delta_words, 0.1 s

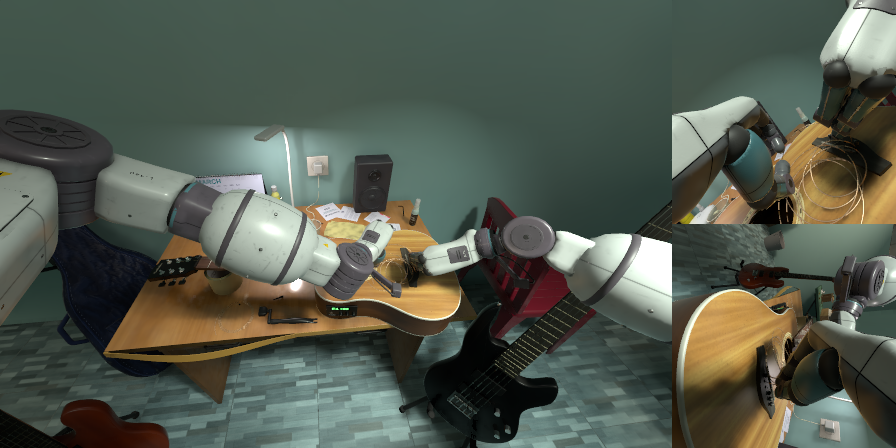R 221 503 448, -24 71 67, -94 0 -34, 0, tips 21 50 154, 27 63 155, 9 56 78. L 127 505 485, 21 87 45, -36 50 -79, 4, tips 24 -41 133, 27 -76 135, 9 -55 92. Base. Head -6 40. Camera 634, 0 64 76, 100 0 0

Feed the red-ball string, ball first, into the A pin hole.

R right 0t502519494i501484494m500500501 L tipaway 0 close 1t500499501i500500500m500500500 B500500500 E500500
